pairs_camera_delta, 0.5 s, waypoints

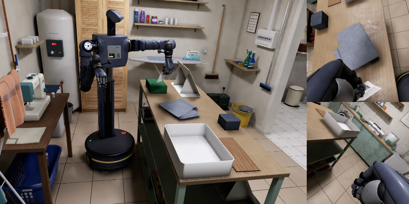R -359 -111 1626, 2 97 26, 52 21 -83, 0, tips 15 41 124, 21 51 126, 4 49 125, -12 51 122, -28 90 109. L 90 -241 1858, -39 62 68, -53 -76 39, 0, tips 15 -37 124, 21 -49 125, 4 -48 124, -12 -50 121, -28 -57 109. Base. Camera 769, 7 -92 -40

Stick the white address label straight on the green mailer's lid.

R: position x=+0 y=+0 z=+0 rotation rx=+0.0 ry=-0.1 rz=+0.0 thumb thumb_x=+0 thumb_y=+3 thumb_z=-1 index index_x=-1 index_y=-4 index_z=-1 middle middle_x=+0 middle_y=+0 middle_z=-1 ring ring_x=+0 ring_y=+1 ring_z=+0 little little_x=+0 little_y=+0 little_z=+0 | L: position x=+0 y=-1 z=+1 thumb thumb_x=-1 thumb_y=-9 thumb_z=-3 index index_x=-1 index_y=+6 index_z=-2 middle middle_x=+0 middle_y=+3 middle_z=-2 ring ring_x=+0 ring_y=-1 ring_z=+1 little little_x=+0 little_y=+0 little_z=+0 | base forward=+0 left=+0 turn_left=+17.2
